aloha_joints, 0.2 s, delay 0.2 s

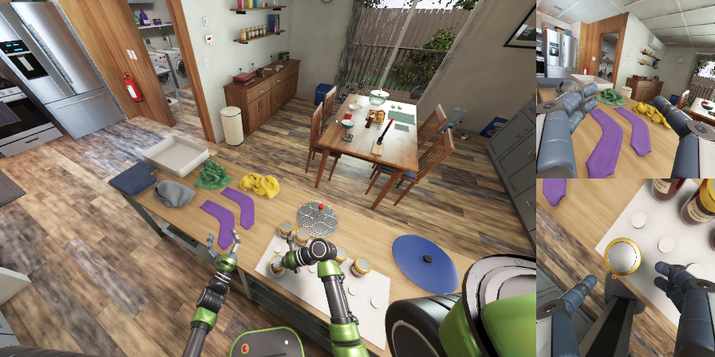R joints 1 -18 119 51 -94 80, 382 -110 1026, 24 21 -95, 20 -97 -16, 80, tips 0 -49 145, 12 48 147, -12 47 147. L joints -12 -24 96 144 -36 -57, 498 145 1113, 98 15 17, 13 -99 11, 76, tips 0 47 145, 12 -46 147, -12 -47 147. Torso joints 826. Base. Camera 112 -9 1834, 70 -8 -71, -11 -99 0
[-0.203, -0.422, 1.676, 2.517, -0.626, -0.989, 0.61, 0.000, 0.047, 0.145, 0.012, -0.046, 0.147, -0.012, -0.047, 0.147, 0.015, -0.323, 2.079, 0.898, -1.638, 1.391, 0.63, 0.000, -0.049, 0.145, 0.012, 0.048, 0.147, -0.012, 0.047, 0.147, 0.826, 0.000, 0.000, 0.000]

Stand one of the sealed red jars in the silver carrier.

[-0.203, -0.422, 1.676, 2.516, -0.626, -0.989, 0.61, 0.000, 0.048, 0.145, 0.012, -0.046, 0.147, -0.012, -0.046, 0.147, -0.223, -0.257, 2.071, 0.513, -1.338, 2.240, 0.63, 0.000, -0.049, 0.145, 0.012, 0.048, 0.147, -0.012, 0.048, 0.147, 0.826, 0.000, 0.000, 0.000]
